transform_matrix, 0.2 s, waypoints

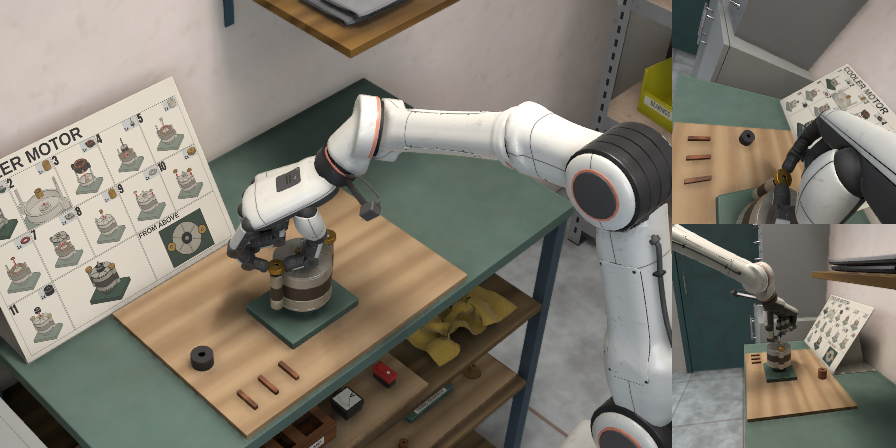R 656 40 131, 5 2 -100, 73 69 5, 8, tips 24 46 153, 25 86 156, 9 65 89, -14 60 80, -31 60 73. Camera -165 944 1325, 46 -59 -67, -78 -63 2
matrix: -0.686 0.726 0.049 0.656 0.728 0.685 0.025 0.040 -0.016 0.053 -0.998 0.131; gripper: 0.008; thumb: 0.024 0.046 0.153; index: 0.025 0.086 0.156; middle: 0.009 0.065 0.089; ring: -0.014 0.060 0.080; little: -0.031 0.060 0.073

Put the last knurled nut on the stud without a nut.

matrix: -0.445 0.894 0.054 0.655 0.895 0.445 0.004 0.040 -0.021 0.050 -0.999 0.132; gripper: 0.000; thumb: 0.025 0.051 0.152; index: 0.026 0.079 0.154; middle: 0.009 0.065 0.088; ring: -0.015 0.061 0.080; little: -0.030 0.059 0.073
